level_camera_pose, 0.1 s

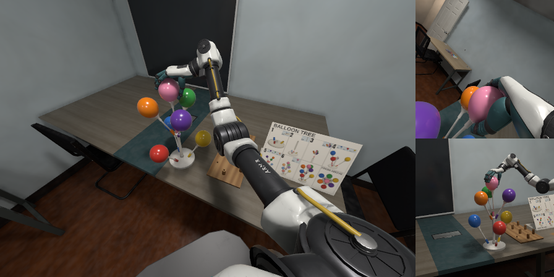R -169 272 577, -48 88 2, -88 -48 0, 82, tips 15 -1 124, 21 97 126, 4 95 125, -13 93 121, -27 93 108. Base. Camera 750, 0 69 72, 100 0 0
R458568394452588502412452500082t500500500i500500500m500500500r500500500l500500500 B500500500

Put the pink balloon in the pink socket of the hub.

R458569394451587503413451500067t499503501i500499500m500499500r501499500l500500501
